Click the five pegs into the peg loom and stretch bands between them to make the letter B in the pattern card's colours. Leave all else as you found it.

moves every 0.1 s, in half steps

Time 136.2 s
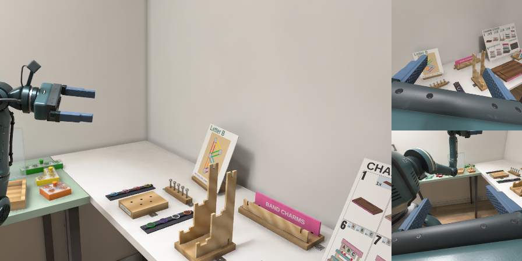C515 R467578325440507580579491560110e457622243 L430539462596511526521534408110e364607444

hold
R500496500 L500496500
R500486500e500486500 L500486500e500486500
R500470500e500470500 L500470500e500470500
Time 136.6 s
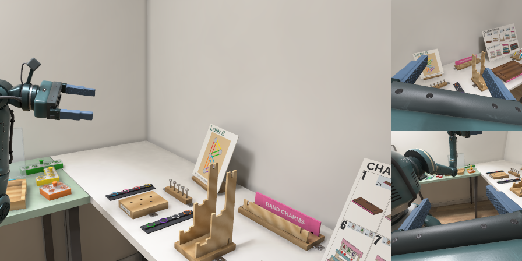C515 R467576325440507580579491560110e457621244 L430537462596511526521534408110e364606445

R500458500e500458500 L500458500e500458500
R500450500e503454501 L500448500e497448503
R500450500e503454501 L500450500e497450503
R500452500e503456501 L500454500e499454503
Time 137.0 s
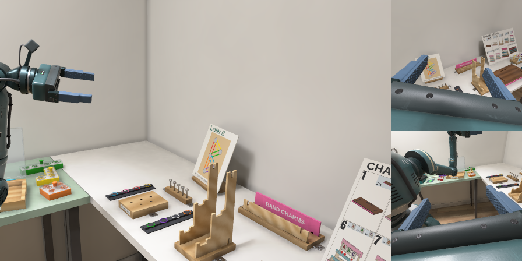C515 R467565325440507580579491560110e457611244 L430527462596511526521534408110e364595445

R500460500e500460500 L500460500e502460499
R500460500e500460500 L500460500e500460500
R500460500e500460500 L500460500e500460500
R500460500e499460498 L500462500e500462500
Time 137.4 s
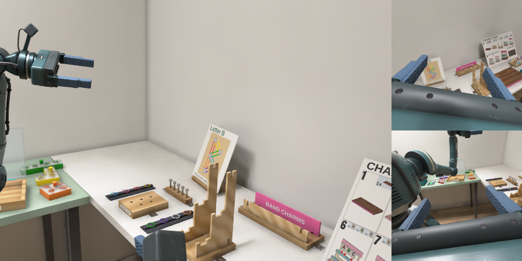C515 R467556325440507580579491560110e458603244 L430518462596511526521534408110e364586445

R500462500e499460498 L500462500e502462499
R500462500e498462501 L500462500e502462499
R500462500e498462501 L500462500e499462498
R500468500e496464499 L500468500e503468495
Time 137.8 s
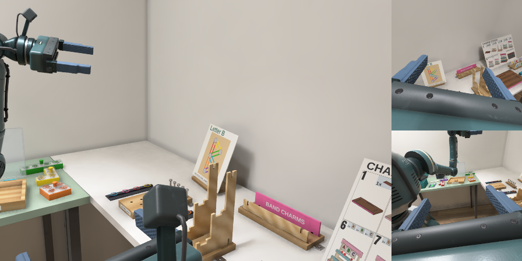C515 R467548325440507580579491560110e457594244 L430509462596511526521534408110e364578445

R500482500e495474497 L500480500e504482494
hold
L500500500
hold
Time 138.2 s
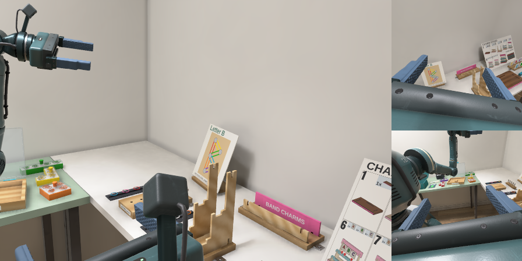C515 R467547325440507580579491560110e457591243 L430508462596511526521534408110e364576444

hold
hold
B502501502
B510504508
B521510518
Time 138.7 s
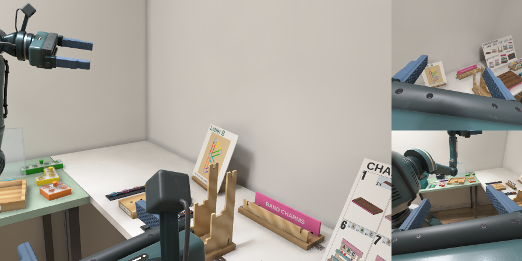C515 R468546326440507580579491560110e459591245 L429508462596511527522534409110e364576445

B533516528
L504504505 B543521537
B550525543
B555527547
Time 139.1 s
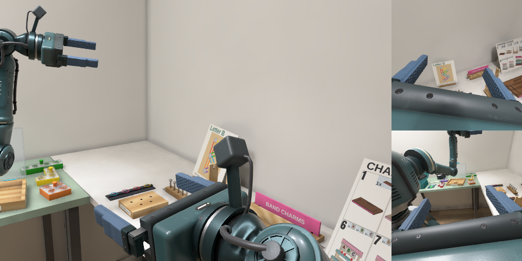C515 R480547351432507573572491569110e479591269 L427508482592511537531534411110e364576458

B557528549
B556528549
B552527546
B547524541
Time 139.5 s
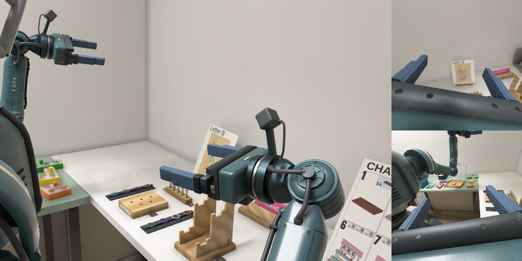C515 R492547382423507563563491577110e503591304 L423508506587511549542534416110e363576475

B539519534
B529514526
B518508516
hold
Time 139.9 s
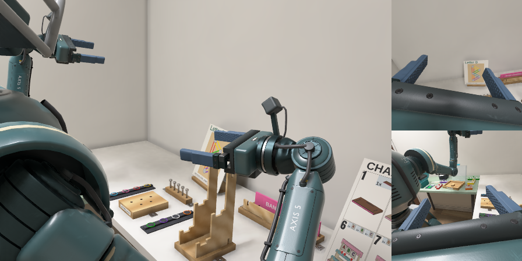C515 R497547407417507555555491583110e515591326 L416508523582511557550534421110e360576484

hold
hold
hold
hold
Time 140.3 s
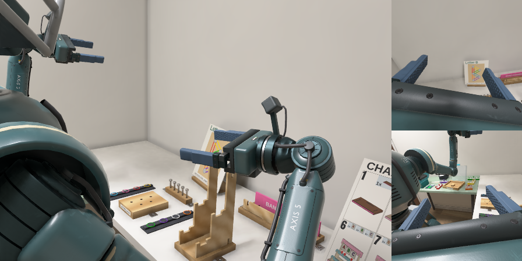C515 R497547406417507555555491583110e515591326 L416508522582511557551534421110e360576484

hold
hold
L509514501501502504460
L520532504500506506460
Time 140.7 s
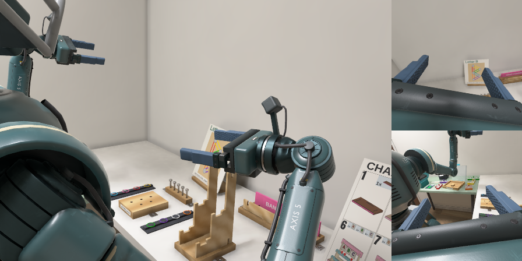C515 R497547406417507555555491583110e515591326 L417509523582512556550535421107e360576484

L534554506499510511460
L542570507499514517460
L549584509499516522460
L554590509497516522460
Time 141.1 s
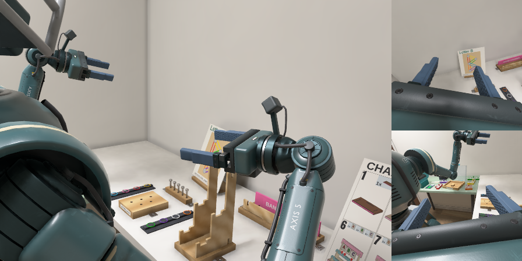C515 R497547406417507555555491583110e515591326 L427526525585524547536540416066e362583481

L556594509495516523460
L553594507495516523460e507520489
L553594507493514523467
L554594509491514524500
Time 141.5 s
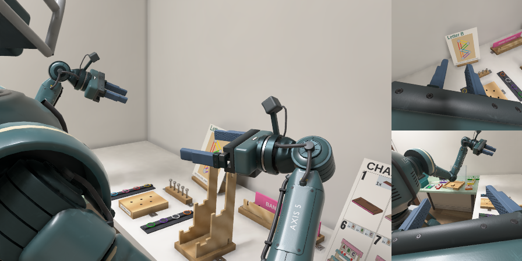C515 R497547406417507555555491583110e515591326 L439546526584541536519541411030e363587479

L551592508491514524500
L551592508491514524500e512498504
L551592508489512525500e520498508
L551592508487510523500e527496510
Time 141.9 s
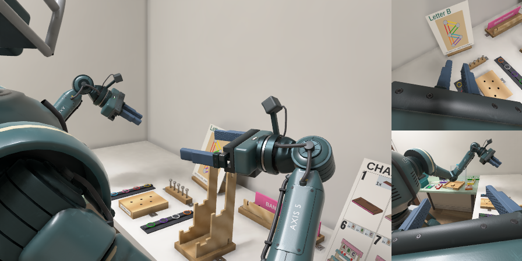C515 R497547406417507555555491583110e515591326 L451566528578558524502536407020e365586480

L549592509487510523500e532494513
L549592509485510524500e541494514
L549592509483510525500e551496513
L549592509483508525500e558496510
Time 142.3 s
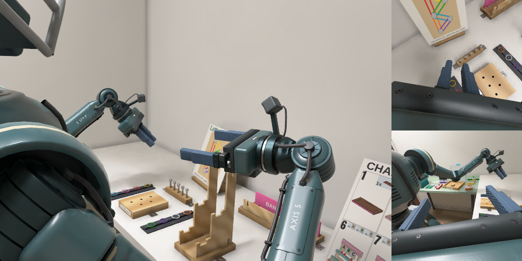C515 R497547406417507555555491583110e515591326 L462586530568573510489523403020e374585482

L549590509482508523500e564494508
L547588507482506523500e570492508
L545584508482504521500e573490505
L540574507483504518500
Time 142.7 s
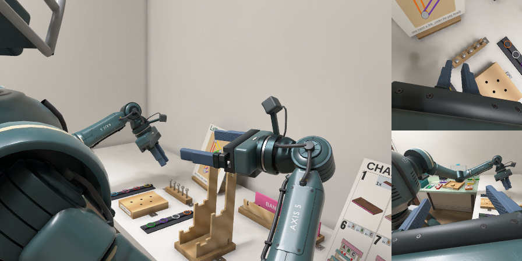C515 R497547406417507555555491583110e515591326 L471603532556583498483509402020e389584484

L531556504486504515500
L520538504491502511500
L509520503
L503506501
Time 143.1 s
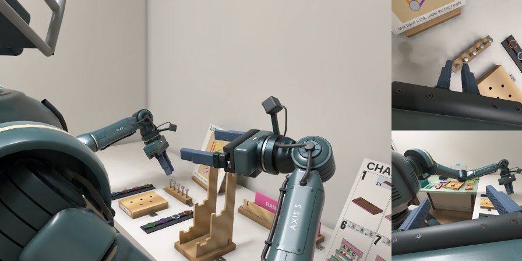C515 R497547406417507555555491583110e515591326 L476612532549587490480500402020e398580484

hold
hold
L502508499
L501520497
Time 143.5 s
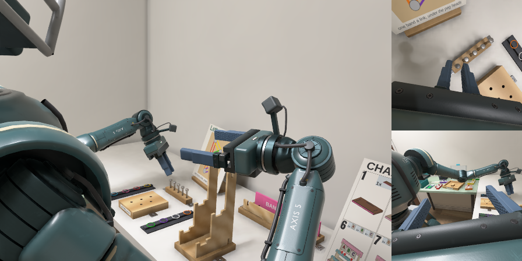C515 R497547406417507555555491583110e515591326 L476613532549587491480500402020e398581484

L503530495500502500500
L503532495
L501528496500502500500
L499522498
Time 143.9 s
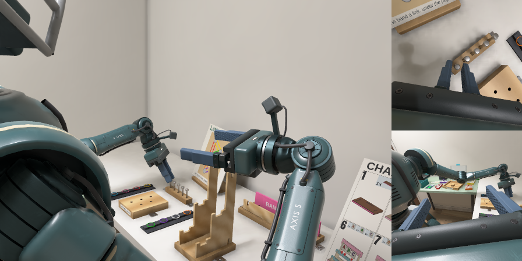C515 R497547406417507555555491583110e515591326 L476620531549587490479500402020e398583483

L500512500
hold
hold
L500500500500500500480
hold
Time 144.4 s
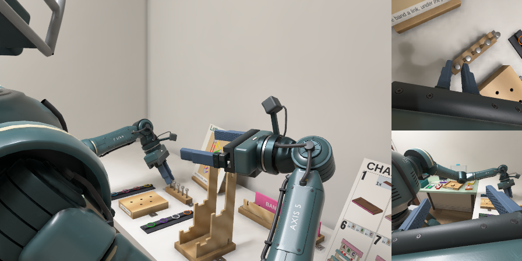C515 R497547406417507555555491583110e515591326 L476621531549587490479500402014e398583483

hold
hold
hold
hold
L500486500
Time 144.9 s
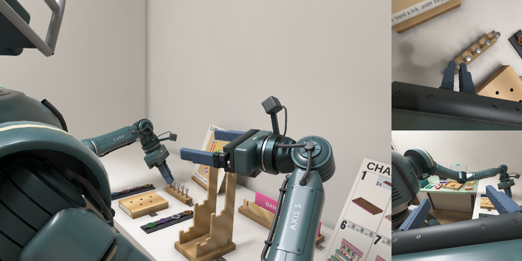C515 R497547406417507555555491583110e515591326 L476621531549587490479500402010e398583483

L500468500
L497446499
L492434490e492490507
L477446463e465514497
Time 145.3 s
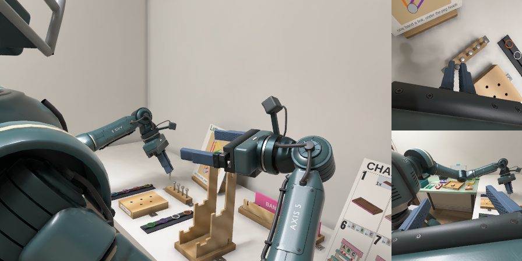C515 R497546406417507555555491583110e515591326 L475609530549587490479501402010e397581484

L459472434e437534489
L448490420e422540482
L447502419e425536477
L457522428
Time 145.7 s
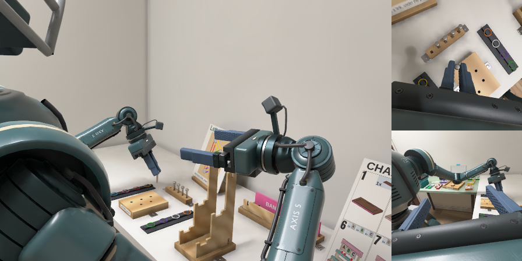C515 R497546406417507555555491583110e515591326 L465607514549587491479501402010e382589481

L467538446
L482540470
L495534491
L500520500498502501500
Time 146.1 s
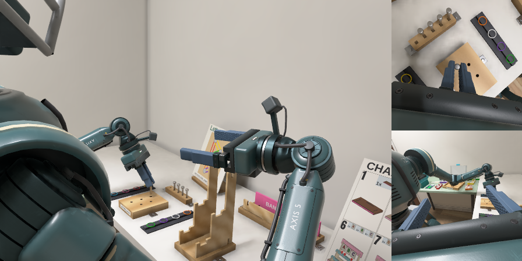C515 R497547406417507555555491583110e515591326 L461615508549587490479500402010e374593477

L500508500
hold
hold
L500506500
L499510498
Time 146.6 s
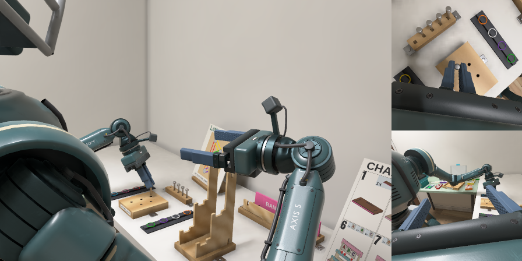C515 R497547406417507555555491583110e515591326 L461615508549587489479500402010e374593476

L499514498
L500514500
hold
L499508498
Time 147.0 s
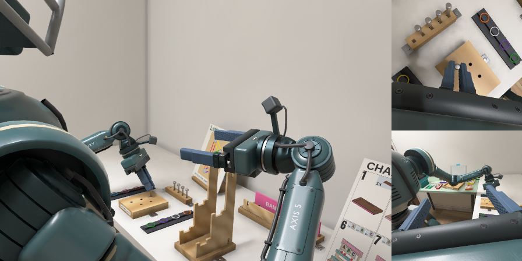C515 R497546406417507555555491583110e515591326 L461618508549587490479501402010e374594476

hold
hold
L499510498
L499516498
L499522498
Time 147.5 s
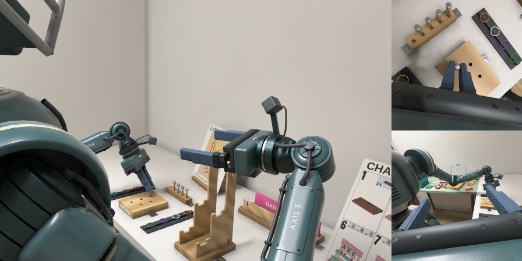C515 R497546406417507555555491583110e515591326 L461618508549586490479501402010e374594476

L497526499
L497526497
L497530497
hold
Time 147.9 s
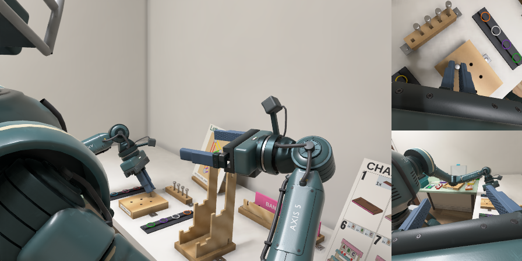C515 R497546406417507555555491583110e515591326 L461619508551586490479502402011e373594475

L497528499497500505500
hold
hold
L497514497
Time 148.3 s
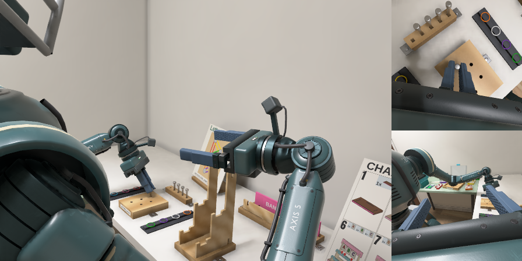C515 R497546406417507555555491583110e515591326 L461619508551585490479501402011e373594475

L497502497497500505510
L497500499499500504507e506502500
L500496500
hold
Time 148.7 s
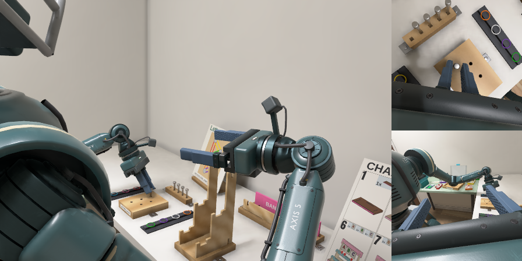C515 R497546406417507555555491583110e515591326 L461619508549586490479500402018e374595475

L500496500
L501486502
L501474504
L507472502
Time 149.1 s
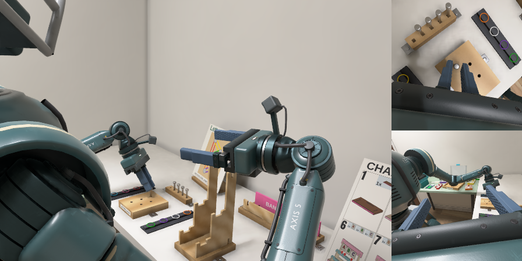C515 R497546406417507555555491583110e515591326 L461616508549587490479501402018e374594476

L511478501
L510488499
hold
hold
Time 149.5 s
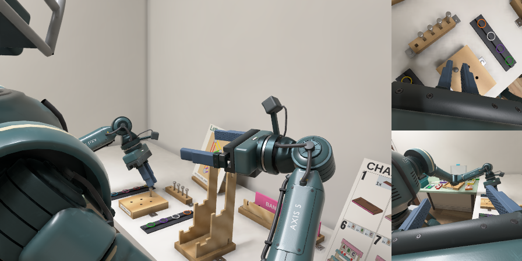C515 R497546406417507555555491583110e515591326 L463613508549587490479500402018e376593477

L500500500500500500483
hold
hold
hold
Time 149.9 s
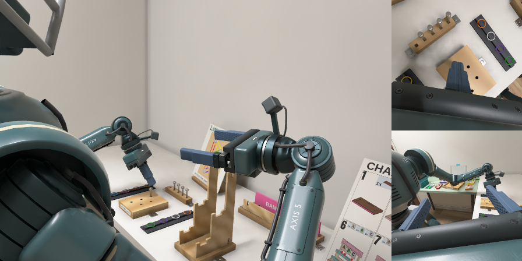C515 R497546406417507555555491583110e515591326 L463613508549587490479500402000e376593477

hold
hold
L500508500
L500514500
L500518500
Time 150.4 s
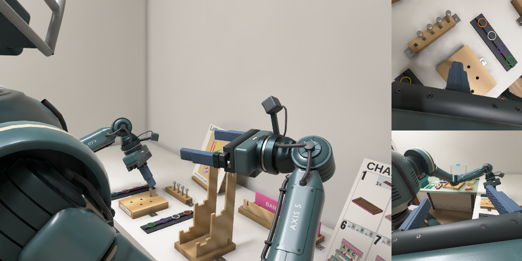C515 R497546406417507555555491583110e515591326 L463615508549587490479500402000e376593477

L500516500
hold
hold
L497520499
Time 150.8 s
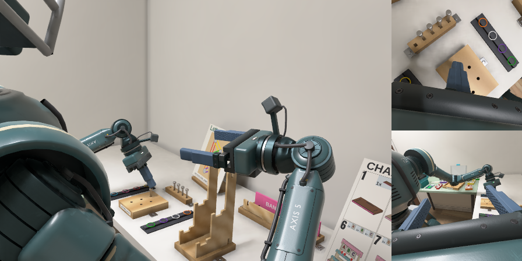C515 R497546406417507555555491583110e515591326 L463615508550586490479501402000e375593476

L497526499
L497534499
L496538499
L495538497
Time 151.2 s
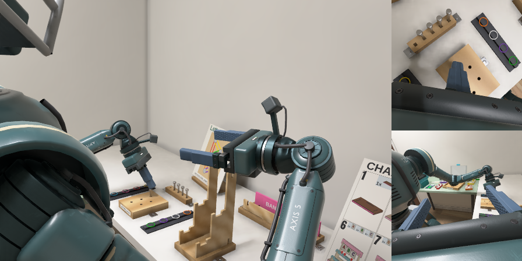C515 R497546406417507555555491583110e515591326 L463616508551586491479502402000e375594476

L497532497
hold
hold
L497518499
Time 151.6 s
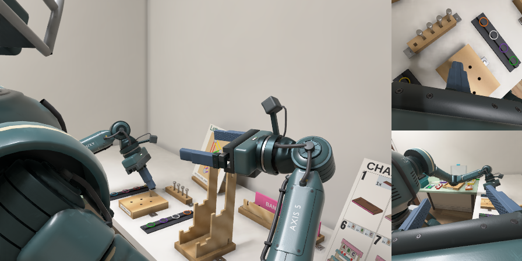C515 R497546406417507555555491583110e515591326 L463616508551586491479502402000e374594476

L500502500
L506472506e521490512
L516446518499500503520e534480520
L537462540e554476522
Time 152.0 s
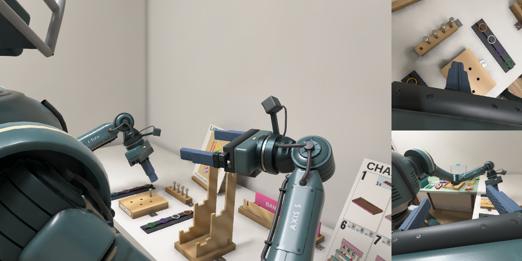C515 R497546406417507555555491583110e515591326 L465609511549587489479500402004e379592478

L556500559500500500500e572476518
L564520565e578474514
L559520562e575470511
L544514549
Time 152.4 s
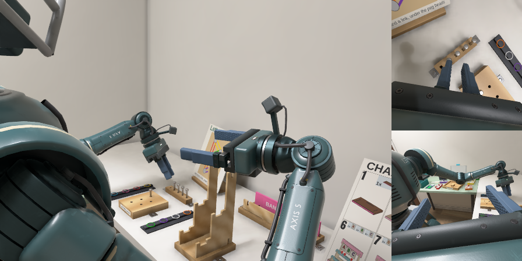C515 R497546406417507555555491583110e515591326 L478613524549587488478499402020e395586482

L529510530502498499500
L514506516
hold
hold
hold
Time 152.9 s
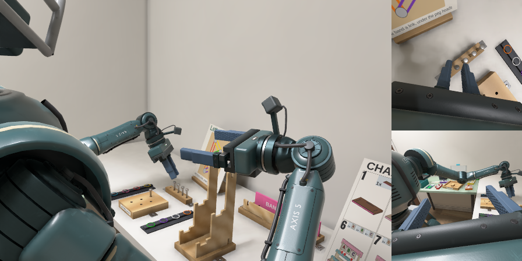C515 R497546406417507555555491583110e515591326 L481614527549587489479500402020e400583483

L499514498
L499526496
L499532496
L499526498
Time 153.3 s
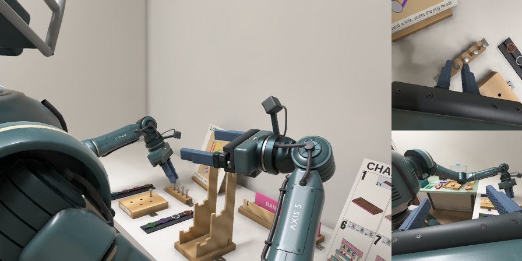C515 R497546406417507555555491583110e515591326 L480618527549587490479500402020e399584482

L499516498
L500506500
hold
hold
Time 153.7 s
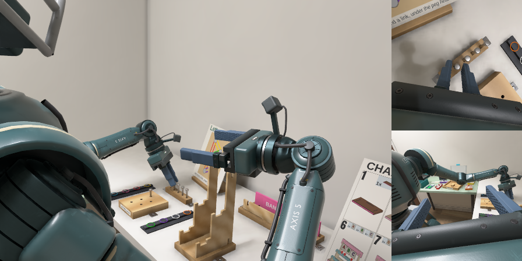C515 R497546406417507555555491583110e515591326 L480620526549587490479500402020e399585481

L500498500500500500480
hold
hold
hold
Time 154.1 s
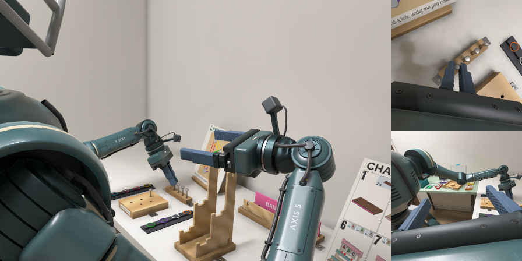C515 R497546406417507555555491583110e515591326 L480620526549587490479500402011e399585481

hold
hold
L500486500
L497468499
L494442494
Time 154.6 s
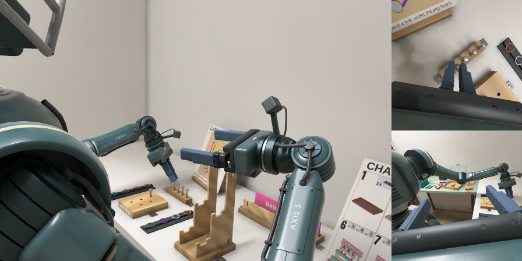C515 R497547406417507555555491583110e515591326 L480615526549587490479500402010e399584482

L488430483
L472448455e463514498
L454478427e438538485
L445496411e423544477
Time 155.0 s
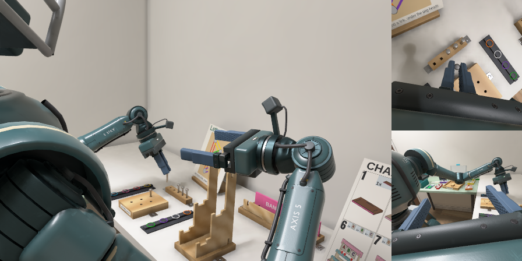C515 R497547406417507555555491583110e515591326 L473606515549587491480501402010e390587482

L443504412e422536476
L450520422498502501500e432532472
L460534437
L477540463
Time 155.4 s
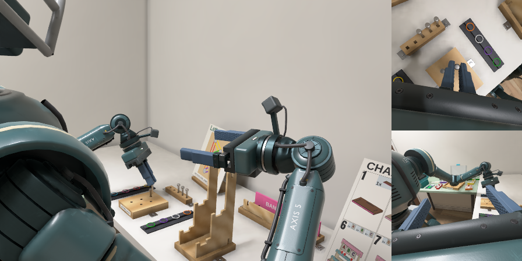C515 R497546406417507555555491583110e515591326 L464609501549587490479501402010e375594476

L492538488
L499524498
hold
hold
hold
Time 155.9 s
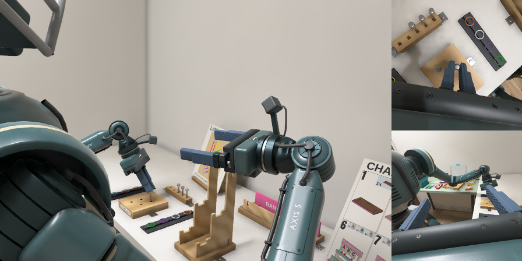C515 R497547406417507555555491583110e515591326 L463615500549587490479500402010e373595474

L502506499
L502510499
L500514500
L500514500
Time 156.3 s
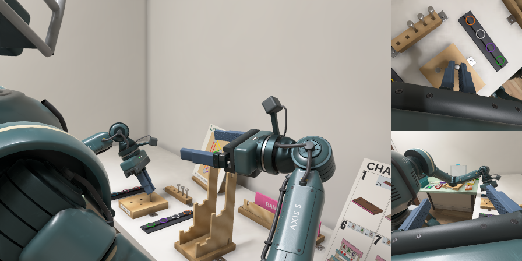C515 R497547406417507555555491583110e515591326 L463616500549587490479500402010e373596474

L500510500
hold
hold
L500510500
L500516500
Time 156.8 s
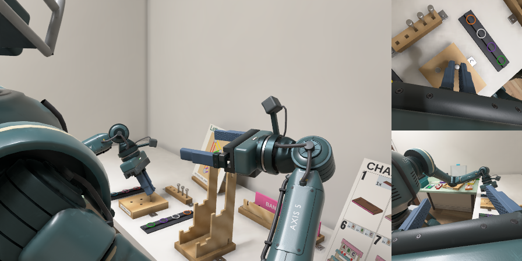C515 R497546406417507555555491583110e515591326 L463617500549586490479500402010e373596474

L499522498
L499524498
L497526499
L497530499
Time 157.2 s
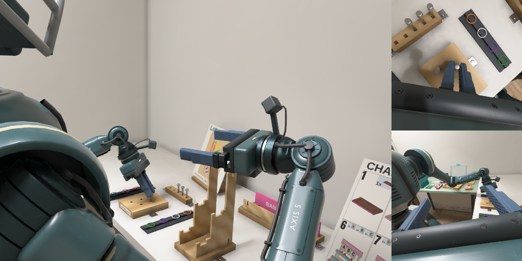C515 R497546406417507555555491583110e515591326 L463619500550586490479501402010e372597473

L497530499
hold
hold
L497514499
L500508500
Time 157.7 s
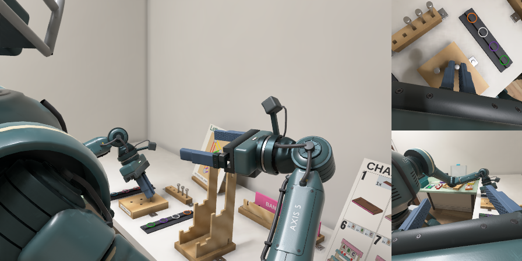C515 R497547406417507555555491583110e515591326 L463620500550586490479501402010e372597473

L500502500
L500498500
L500496500
hold
